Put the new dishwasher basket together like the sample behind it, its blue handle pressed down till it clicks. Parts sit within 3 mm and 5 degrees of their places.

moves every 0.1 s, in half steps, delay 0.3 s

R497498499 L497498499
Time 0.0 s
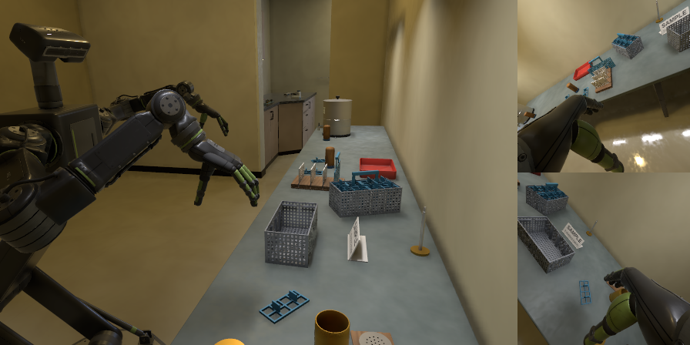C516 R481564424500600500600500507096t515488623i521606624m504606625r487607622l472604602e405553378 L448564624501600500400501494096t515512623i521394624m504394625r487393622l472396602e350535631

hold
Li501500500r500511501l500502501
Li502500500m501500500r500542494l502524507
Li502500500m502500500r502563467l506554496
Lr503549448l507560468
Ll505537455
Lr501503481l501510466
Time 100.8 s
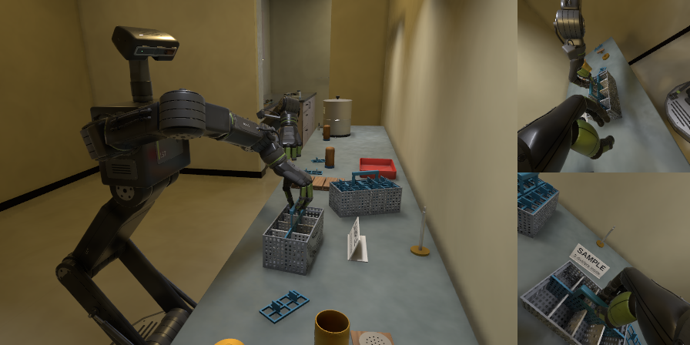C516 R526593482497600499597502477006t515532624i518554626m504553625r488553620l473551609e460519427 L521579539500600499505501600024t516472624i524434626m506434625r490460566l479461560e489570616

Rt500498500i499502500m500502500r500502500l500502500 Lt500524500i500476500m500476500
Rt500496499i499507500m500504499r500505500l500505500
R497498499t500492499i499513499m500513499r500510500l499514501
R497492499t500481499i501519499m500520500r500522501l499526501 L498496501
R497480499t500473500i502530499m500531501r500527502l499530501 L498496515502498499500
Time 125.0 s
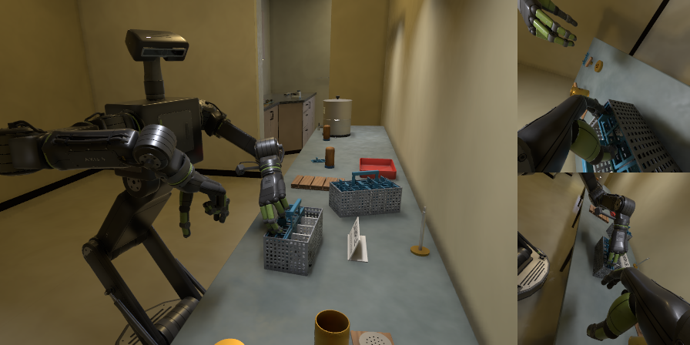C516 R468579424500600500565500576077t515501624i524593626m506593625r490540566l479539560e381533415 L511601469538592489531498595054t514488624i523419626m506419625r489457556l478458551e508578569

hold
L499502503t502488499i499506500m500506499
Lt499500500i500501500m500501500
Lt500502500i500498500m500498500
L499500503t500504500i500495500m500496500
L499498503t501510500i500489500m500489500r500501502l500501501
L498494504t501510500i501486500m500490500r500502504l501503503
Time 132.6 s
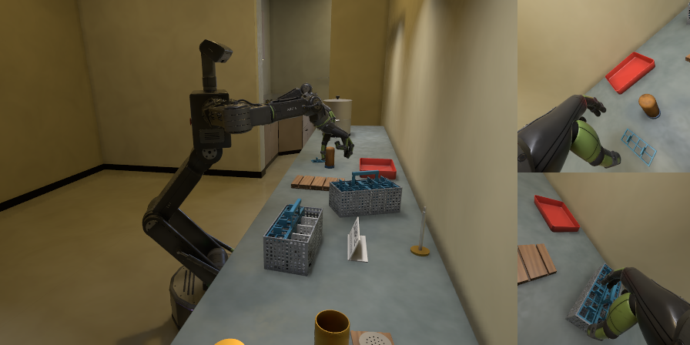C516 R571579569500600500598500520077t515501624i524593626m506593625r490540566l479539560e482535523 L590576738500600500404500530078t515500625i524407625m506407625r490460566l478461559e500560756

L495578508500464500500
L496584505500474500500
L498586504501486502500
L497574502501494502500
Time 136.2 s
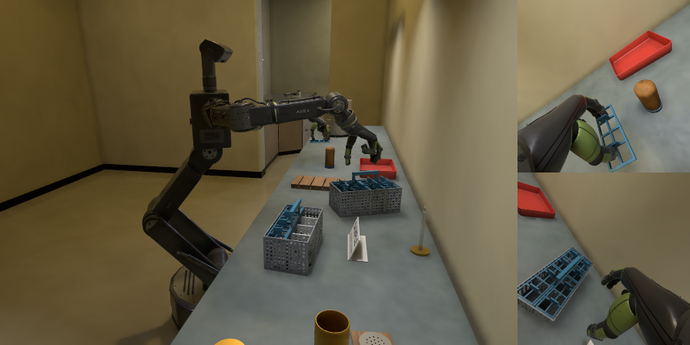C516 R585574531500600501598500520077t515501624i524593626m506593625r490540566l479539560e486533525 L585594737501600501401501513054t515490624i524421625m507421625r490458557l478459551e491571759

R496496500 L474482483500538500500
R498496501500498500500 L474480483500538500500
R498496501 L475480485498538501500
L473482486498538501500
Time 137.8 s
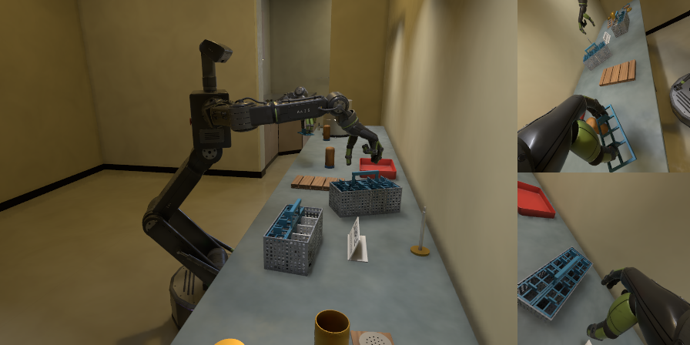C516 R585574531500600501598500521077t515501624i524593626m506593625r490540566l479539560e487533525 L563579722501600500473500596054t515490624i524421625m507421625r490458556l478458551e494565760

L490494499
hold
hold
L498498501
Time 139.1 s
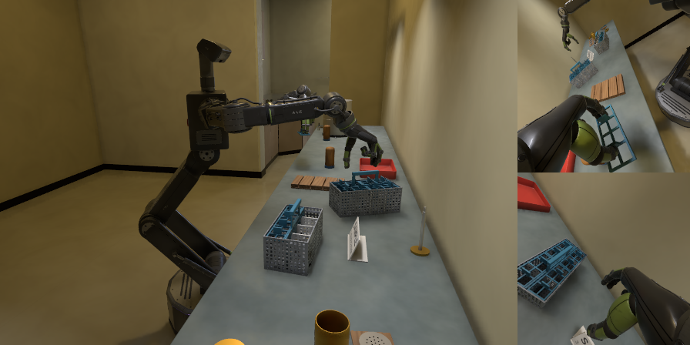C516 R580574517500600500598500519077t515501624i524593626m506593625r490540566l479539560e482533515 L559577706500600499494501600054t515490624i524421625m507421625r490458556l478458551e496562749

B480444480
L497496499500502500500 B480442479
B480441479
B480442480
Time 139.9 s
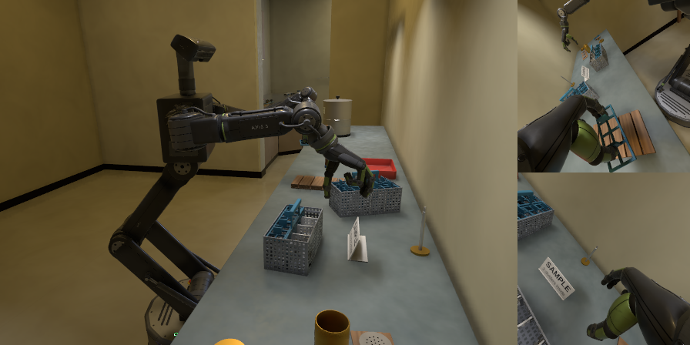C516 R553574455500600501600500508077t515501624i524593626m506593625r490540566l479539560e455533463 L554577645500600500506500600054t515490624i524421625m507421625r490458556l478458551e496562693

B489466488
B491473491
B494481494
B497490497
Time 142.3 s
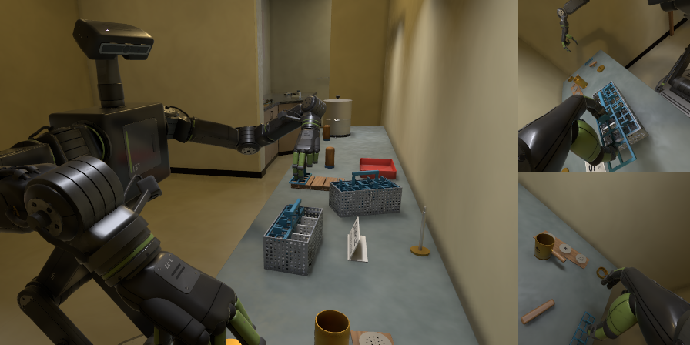C516 R483574323500600501598500482077t515501624i524593626m506593625r490540566l479539560e391533358 L531577507500600500532500595054t515490624i524421625m507421625r490458556l478458551e488562571

B498489496
hold
hold
hold
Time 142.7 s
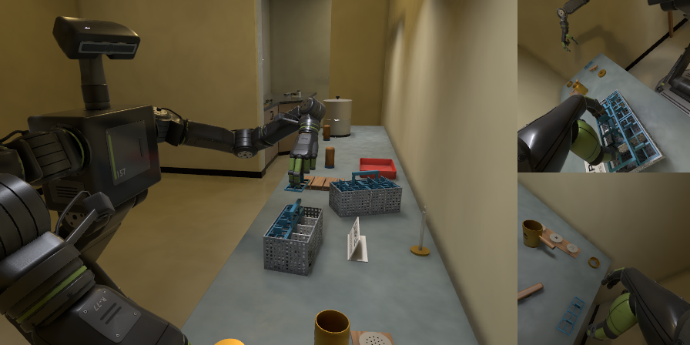C516 R474574310500600501598500480077t515501624i524593626m506593625r490540566l479539560e382533346 L528577493500600500534500594054t515490624i524421625m507421625r490458556l478458551e486562556

hold
hold
hold
hold
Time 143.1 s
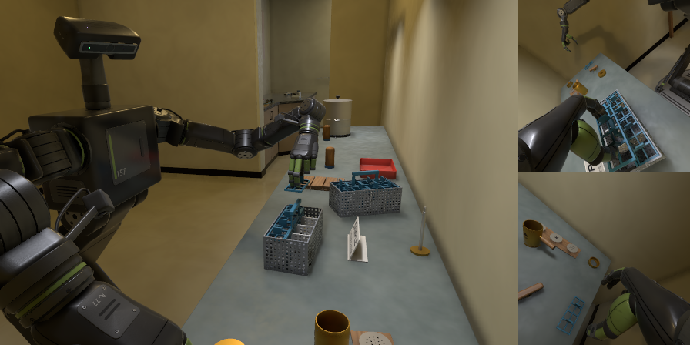C516 R474574311500600500598500480077t515501624i524593626m506593625r490540566l479539560e382533345 L528577494500600500534501594054t515490624i524421625m507421625r490458556l478458551e486562555

hold
R499510503
R502532499
R502566496 L498498501
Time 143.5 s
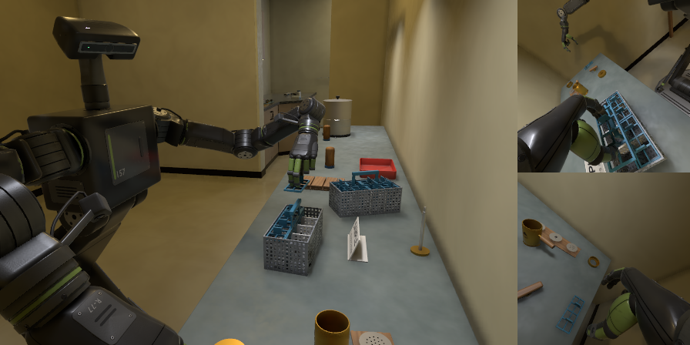C516 R474574310500600501598500479077t515501624i524593626m506593625r490540566l479539560e382533345 L527577493500600500534500594054t515490624i524421625m507421625r490458556l478458551e486562554

R506592494500502500500
R506600494
R505600497
R502594499
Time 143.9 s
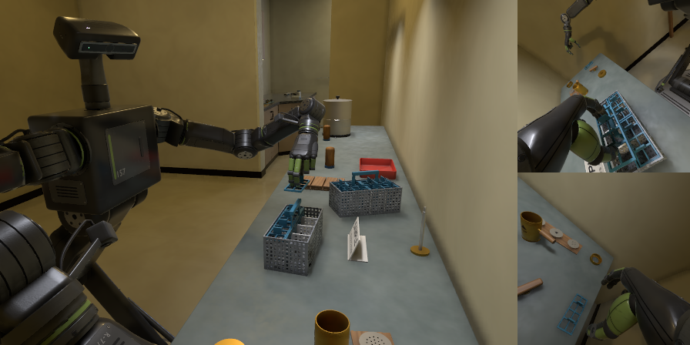C516 R474582310500600501598500480077t515501624i524593626m506593625r490540566l479539560e382535345 L527577493500600500534500594054t515490624i524421625m507421625r490458556l478458551e486562554

R498586501
R498564501497502499500
R499540503e516504500
R499518503e510500501
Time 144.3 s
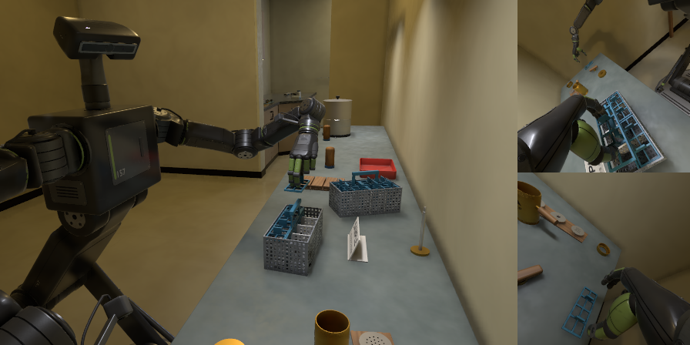C516 R476607308500600501598501479077t515501624i524593626m506593625r490540566l479539560e386540345 L528577493500600500534500594054t515490624i524421625m507421625r490458556l478458551e486562554

hold
hold
hold
hold
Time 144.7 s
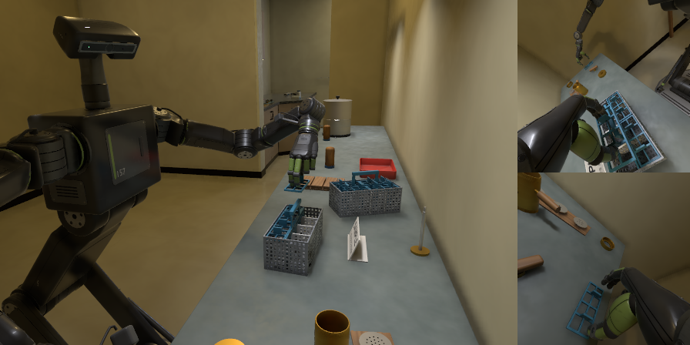C516 R476616308500600500598500478077t515501624i524593626m506593625r490540566l479539560e389542345 L527577493500600500534500594054t515490624i524421625m507421625r490458556l478458551e486562555

hold
R501514502t500505500i500496500m500495500
R503530501
R503536501t500505500i500496500m500495500
R500532500t500504500i500496500m500495500
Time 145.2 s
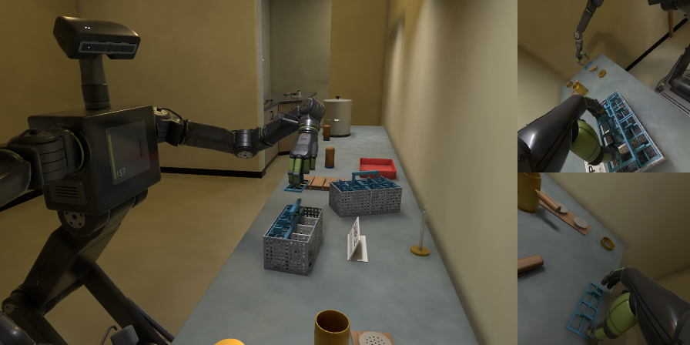C516 R476616308500600500598500478077t515501624i524593626m506593625r490540566l479539560e389542345 L527577493500600500534500594054t515490624i524421625m507421625r490458556l478458551e486562554

R499524503t500504500i500496500m500495500
R499516503t500504500i500496500m501495500
R498508501t500504500i500496500m501495500
Rt500504500i500495500m500495500
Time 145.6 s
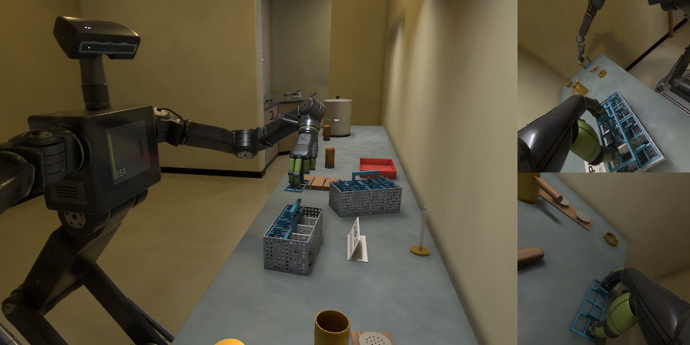C516 R476624308500600500598500478064t515507624i524587626m506586625r490540566l479539560e392545346 L528577493500600500534500594054t515490624i524421625m507421625r490458556l478458551e486562554

Rt500504500i500495500m499500500
Rt500499500i500495500m500501500
Rt500505500i500499500m500497500
Rt500514499i499495500m500492499r500501498l500500498
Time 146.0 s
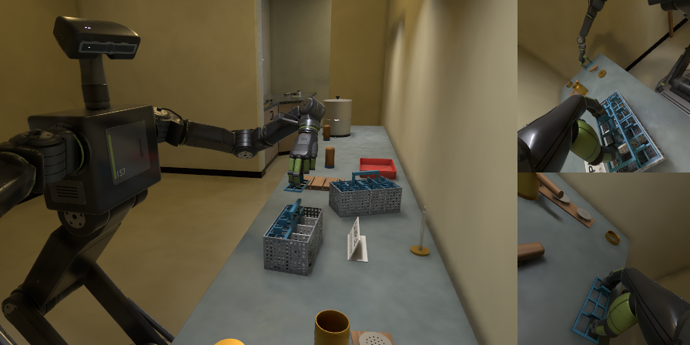C516 R476626308500600500598500478056t515510624i524582626m506582626r490540566l479539560e393546346 L527577493500600500534500594054t515490624i524421625m507421625r490458556l478458551e486562554

Rt501523497i499491499m500489498r500500497l501500497
R499494503t501523497i499490499r500500497
R499486503t502523496i499488498m500488497r500500497l501501497 L499498505
R499464503r500500497 L505498525
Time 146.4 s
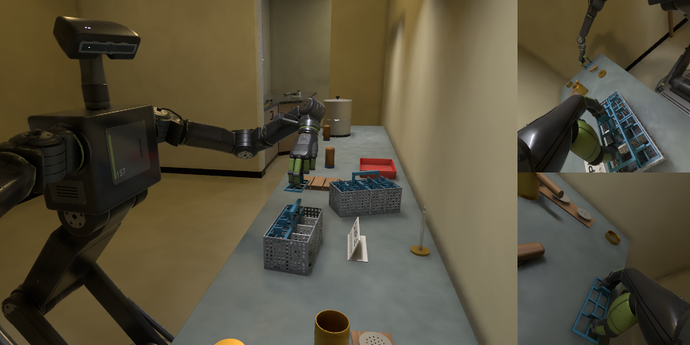C516 R476626308500600500598500478054t515511624i523581626m506581626r490541565l478539559e393546346 L527577493500600500534500594054t515490624i524421625m507421625r490458556l478458551e486562554

R498444504r500500497l500500498 L511498549e495486526
R498420504r500500497l500500498 L518498578e492474542
R500404507 L526498599502498499500
R505398520500496500500r500501497l500501498 L528500607e488474539
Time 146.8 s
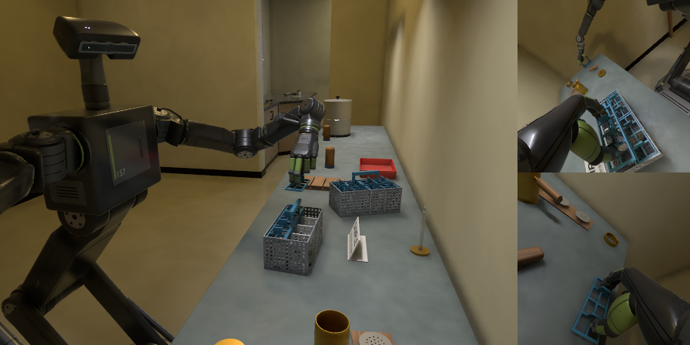C516 R477621308500600500598500478053t515512624i523580625m506580625r490540561l479540555e392545346 L529577496500600500534500594054t515490624i524421625m507421625r490458556l478458551e485562555

R513408538502492499500 L529498599e492468533
R525436566502488499500e496478500 L521498578e496474521
R532466590501484502500t501523497r499501499l500501498 L514498552
R537480601501480502500 L506500526
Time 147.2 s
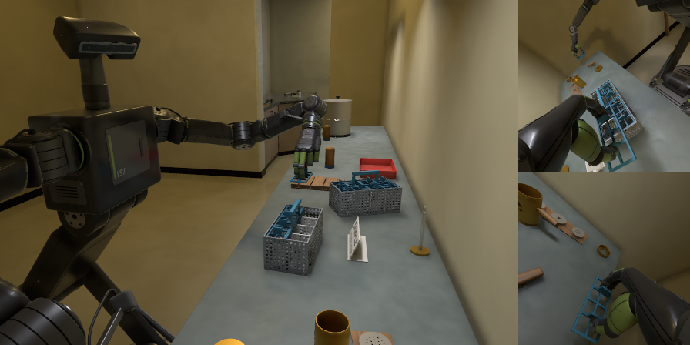C516 R477601311500600500598500480053t515512624i523580625m506580625r490541558l479541553e386539345 L534577517500600501533499594054t515490624i524421625m507421625r490458556l478458551e483557565

R538484603500480500500
R536486604500480500500i499489499r500502499
R536484604500480500500
R536484604502482499500e537488504
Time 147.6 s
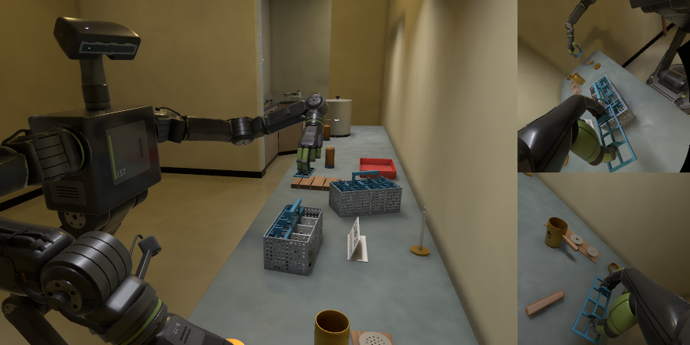C516 R485594330500600500600500492053t515512624i523580625m506580625r490542556l478542551e386536345 L537577526500600501533500594054t515490624i524421625m507421625r490458556l478458551e482553568

R536484604502482499500e541480506
R538484603500480500500 L498498501
R537484601500480500500
R535484602502480499500
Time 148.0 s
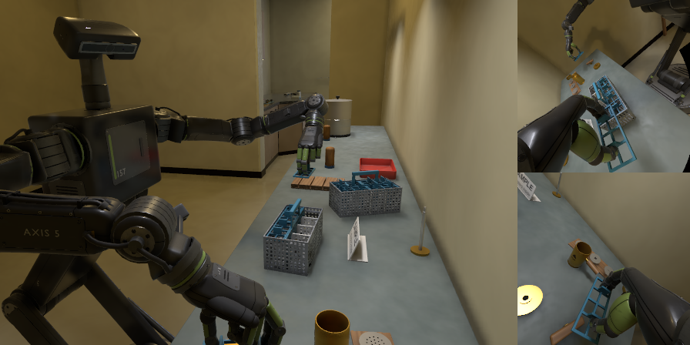C516 R493591352500600500600500507053t515512624i523580625m506580625r490543556l478542551e392534346 L537577526500600501533499594054t515490624i524421625m507421625r490458556l478458551e482553568

R535484602502482499500
R535486602500482500500e563486521
R536486600500480500500e566482526 Lt503477497i500512499m498512498r500499499
R536484600500480500500e567484530
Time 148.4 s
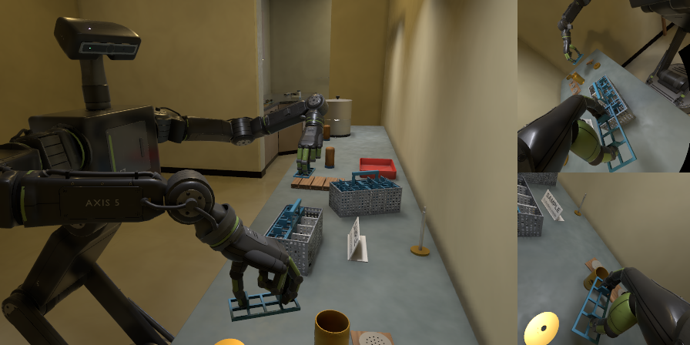C516 R501588375500600500598500522053t515512624i523580625m506580625r490543556l478542551e403531348 L537577526500600501533499594054t515490624i524421625m507421625r490458556l478458551e482553568

R537484601502482499500e570488535
R537482601502482499500
R534484601500480500500
R534486601499480498500 Lt500476497i499512498m500511497
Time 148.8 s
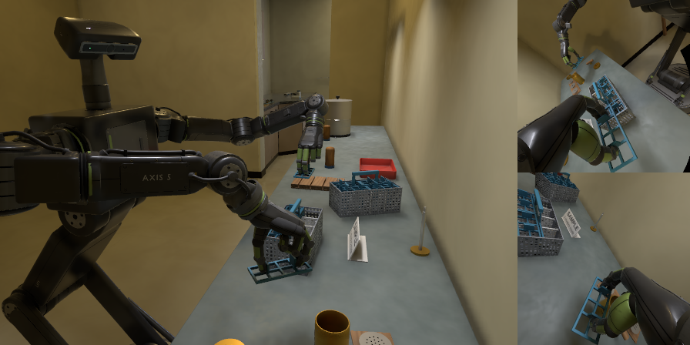C516 R508586394499600500594501534053t515512624i523580625m506580625r490543556l478542551e417528353 L537577526500600501533499594054t517490624i524421626m505421625r490457556l478458551e482553568

R536486600501482497500e568494555
R537484601502482499500e563492560
R536482600500482500500e566500568
R534484601500480500500e561504571
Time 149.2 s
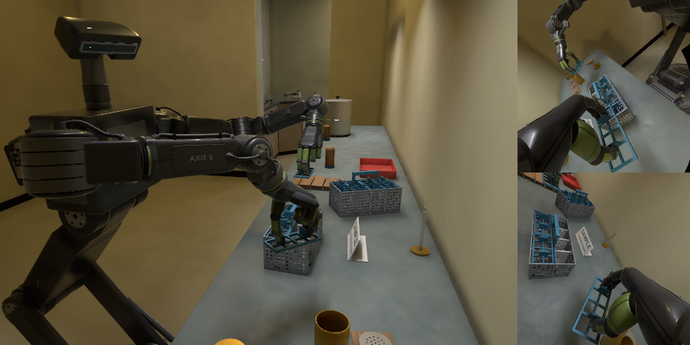C516 R518583420500600500587500549053t515512624i523580625m506580625r490543556l478542551e432526363 L537577527500600501533499594053t517490625i524421626m505422626r490457556l478458551e482553568

R534484601502480499500e556504576
R535484598501482497500
R533486595501482497500
R525488574502486499500 Lt499476496
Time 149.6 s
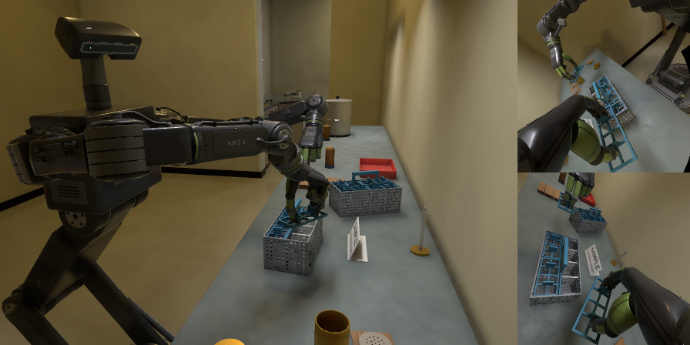C516 R525580439499600500580501560053t515512624i523580625m506580625r490543556l478542551e446525378 L537577527500600501533499594053t516490625i524422626m505422625r490457556l478458551e482553568

R514492547500492500500
R505494520499496498500
hold
hold
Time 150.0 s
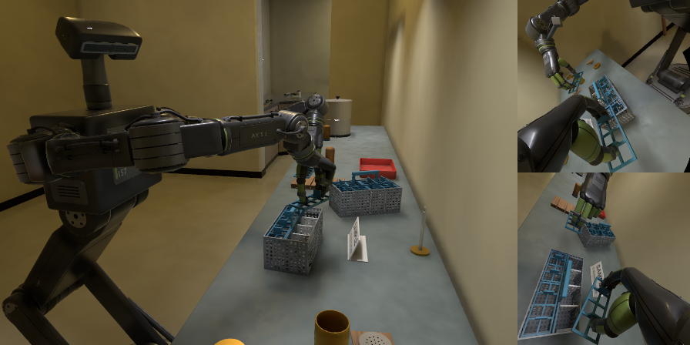C516 R533577461499600500571500570053t515512624i523580625m506580625r490543556l478542551e456528394 L538577527500600501533499594053t515490624i524422626m505422625r490457556l478458551e482553568

hold
hold
hold
R496498498 L496496498
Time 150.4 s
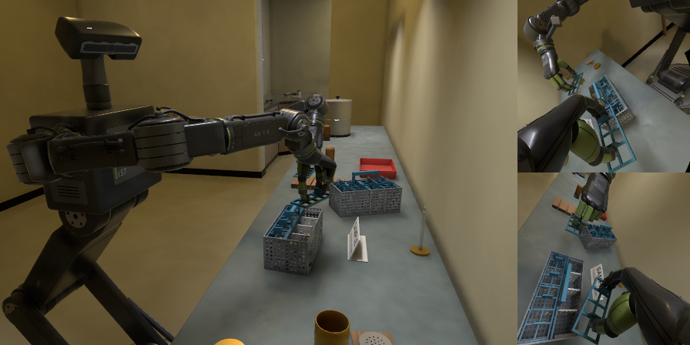C516 R533577462500600500571500571053t515512624i523580625m506580625r490543556l478542551e457528397 L537577526500600501533499594053t514490624i524422626m505422625r490457556l478458551e482553568

R497498495 L495496496
Lt502476497m500511497
hold
R496498498
hold
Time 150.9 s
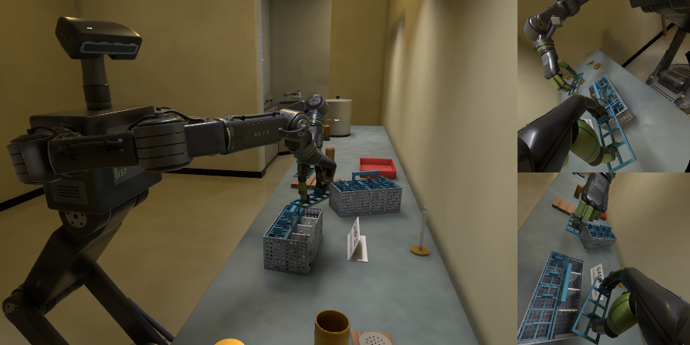C516 R533577462500600500571500571053t515512624i523580625m506580625r490543556l478542551e457528397 L537577526500600501533499594053t514490624i524422626m505422625r490457556l478458551e482553568

R495500499500498500500
R496506500503494501500
R494518501505486504500
R492532502506474506500
R490542503509466507500
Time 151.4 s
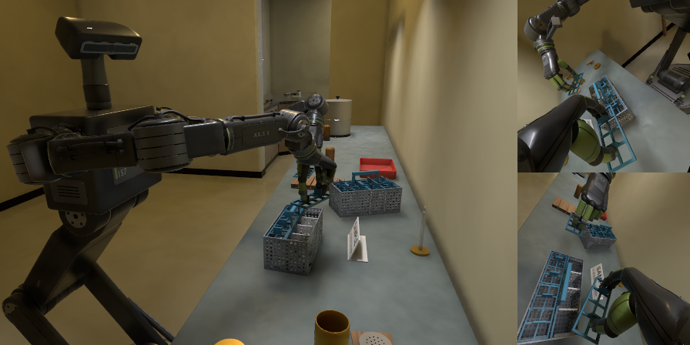C516 R533577462500600500570500571053t515512624i523580625m506580625r490543556l478542551e457528397 L537577526500600501533499594054t515490624i524422626m506422625r490457556l478458551e482553568

R490546506510464508500
R488548507511466507500
R483548507510466506500
R481542507506474503500e506528529
